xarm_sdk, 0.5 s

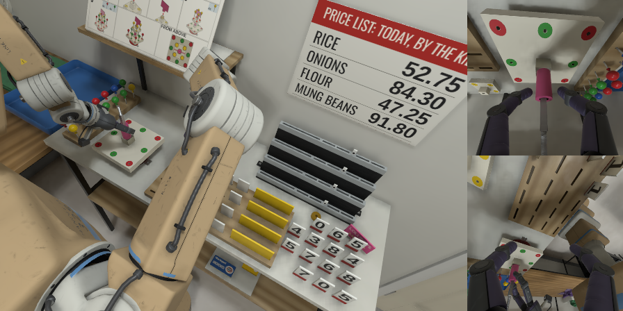R 427 -77 1036, -26 24 -93, -87 -48 12, 89, tips 0 -56 146, 0 50 147. L 412 157 992, 59 5 -81, -8 100 0, 41, tips 0 29 146, 0 -29 147. Base. Camera 36 -380 1617, 59 23 -77, 48 -87 12
right.set_servo_cartesian([427.1, -76.9, 1036.4, 172.7, 19.7, -63.6])
right.set_gripper_position(597)
right.move_thumb(0.0, -55.5, 146.0)
right.move_index(0.0, 49.6, 146.6)
left.set_servo_cartesian([411.7, 156.9, 992.3, 179.9, 36.1, -175.6])
left.set_gripper_position(277)
left.move_thumb(0.0, 28.7, 146.1)
left.move_index(0.0, -29.0, 147.0)
base.move(0.0, 0.0, 0.0)

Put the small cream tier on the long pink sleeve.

right.set_servo_cartesian([463.9, -83.1, 1008.9, 182.2, 4.9, -48.8])
right.set_gripper_position(401)
right.move_thumb(0.0, -40.5, 146.0)
right.move_index(0.0, 34.0, 146.6)
left.set_servo_cartesian([386.6, 171.4, 1020.5, 188.8, 30.1, -172.2])
left.set_gripper_position(282)
left.move_thumb(0.0, 29.9, 146.0)
left.move_index(0.0, -28.8, 147.0)
base.move(0.0, 0.2, 0.0)
